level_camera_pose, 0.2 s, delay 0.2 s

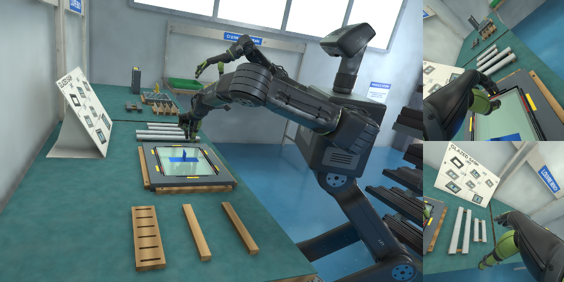R 13 160 1264, -17 99 2, -98 -17 10, 96, tips 15 -12 123, 21 106 124, 4 106 125, -13 107 122, -28 104 102. L -32 368 1037, -5 100 8, 42 9 -90, 15, tips 15 -31 125, 23 -62 125, 6 -62 126, -10 -40 66, -22 -39 60. Base. Camera 454, 5 34 94, 99 -14 0
R503540566483599502402483510096t500500500i500500500m500500500r500500500l500500500 L492592509495600508542509410015t500500500i500500500m500500500r500500500l500500500 B500500500

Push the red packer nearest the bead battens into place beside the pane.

L489595515512597521530516406015i500501500r500500499l500500499
